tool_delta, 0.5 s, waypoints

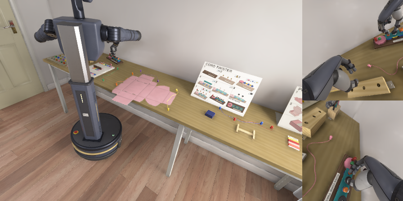R -390 652 1763, 7 100 -7, -62 10 78, 17, tips 15 31 125, 23 61 125, 7 64 126, -10 40 66, -21 39 59. L -667 587 1722, 1 100 1, -29 1 -96, 22, tips 15 -28 124, 24 -65 125, 7 -65 125, -10 -40 66, -22 -39 60. Base. Camera 723, 5 59 81, 100 -8 0

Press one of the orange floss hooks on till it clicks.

R499497485504501500508t500500500i500503501m500509505r500500500l500500500 L499496502499500500500t500500500i500500500m500500500r500500499l500500500
